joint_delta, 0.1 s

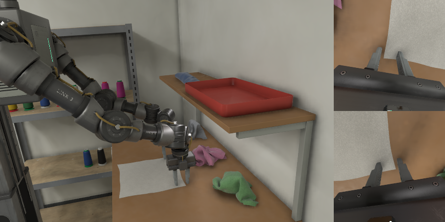R joints 40 -1 -24 37 -44 -69 -27, 578 -125 13, 0 0 -100, 100 -2 0, 37. L joints 34 -7 -16 44 -14 -78 -60, 582 108 13, 0 0 -100, -100 1 0, 37. Torso joints 944. Base. Camera 358 -959 592, 20 93 -30, 97 -23 -7

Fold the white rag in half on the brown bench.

R502499496491507507494500 L503499499490502507499500
